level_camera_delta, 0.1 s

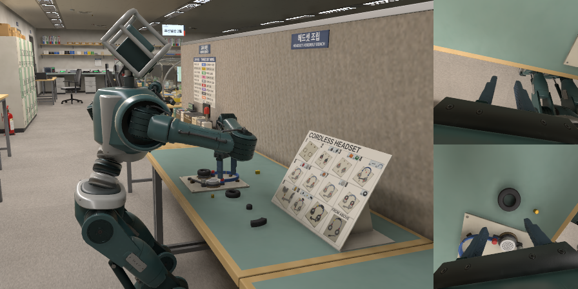R 42 438 1522, 0 100 0, -62 0 -79, 76. L -290 335 1926, 0 100 0, 31 0 -95, 37. Base. Camera 517, 0 21 98, 100 0 0

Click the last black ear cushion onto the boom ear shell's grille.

R519515463500507500500 L500500500500500500500 B500500500
